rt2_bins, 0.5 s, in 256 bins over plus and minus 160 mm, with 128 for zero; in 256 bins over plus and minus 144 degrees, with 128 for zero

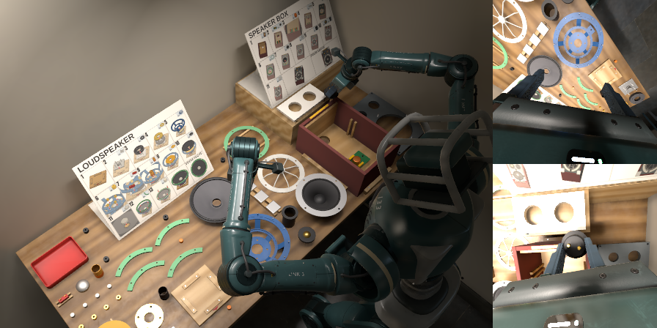R 570 -319 201, 37 4 -93, 15 -99 2, 37. L 409 270 313, 0 0 -100, -54 84 0, 110. Base. Camera -107 750 1430, 43 -40 -81, -69 -73 0

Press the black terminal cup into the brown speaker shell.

0 89 176 86 128 128 121 254 128 128 128 128 128 128 0 128 128 128
